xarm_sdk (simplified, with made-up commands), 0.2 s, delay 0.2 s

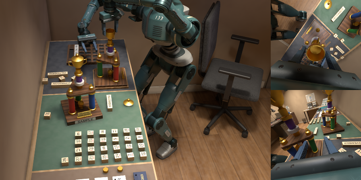R 436 -178 172, 31 91 -27, 95 -32 -1, 54. L 378 -61 332, 0 -1 -100, 100 -8 0, 67. Base. Camera 1368 1315 1202, -53 -60 -60, -77 63 4
right.set_servo_cartesian([436.2, -177.9, 172.2, -178.4, -74.5, 69.8])
right.set_gripper_position(421)
left.set_servo_cartesian([377.5, -61.2, 332.3, -179.9, 0.3, 85.7])
left.set_gripper_position(515)
base.move(0.0, 0.0, 0.0)

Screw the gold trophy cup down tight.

right.set_servo_cartesian([436.2, -177.8, 172.2, -178.4, -74.5, 69.9])
left.set_servo_cartesian([377.1, -61.6, 347.2, -179.9, 0.3, 55.5])
base.move(0.0, 0.1, 0.0)
